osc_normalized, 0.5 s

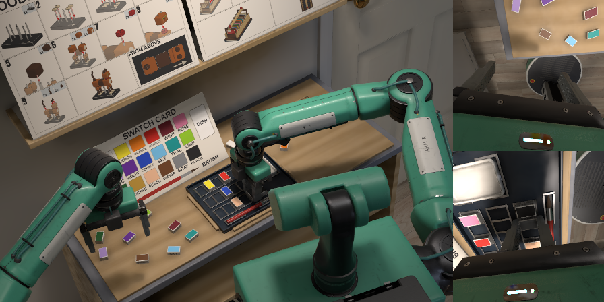R 536 -5 30, 0 0 -100, -97 -26 0, 29. L 401 341 167, 0 0 -100, 0 -100 0, 110. Base. Camera -605 333 1331, 70 -17 -70, -32 -95 -8

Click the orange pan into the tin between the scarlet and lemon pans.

[-0.003, -0.005, 0.037, -0.004, 0.000, -0.001, 0.20, 0.002, -0.001, -0.001, 0.000, 0.000, 0.000, -1.00, 0.000, 0.000, 0.000]
